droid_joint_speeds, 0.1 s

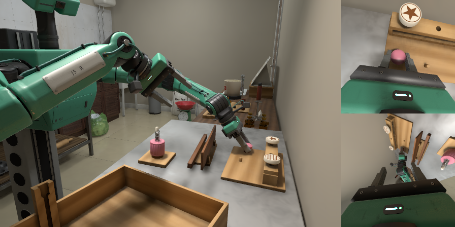R joints 78 51 -59 119 72 -63 -36, 615 -133 1082, 60 54 -59, -70 0 -71, 70. L joints 81 25 -92 72 54 -54 -128, 834 129 833, 62 -8 -78, -12 -99 0, 38. Torso joints 548. Base. Camera 787 -778 1206, -28 92 -26, 96 29 0

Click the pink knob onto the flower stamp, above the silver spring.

[0.00, 0.00, 0.00, 0.00, 0.00, 0.00, 0.00, 0.36, 0.21, 0.06, -0.01, 0.13, 0.20, -0.13, -0.08, 0.75, -0.002, 0.000, 0.000, 0.00]
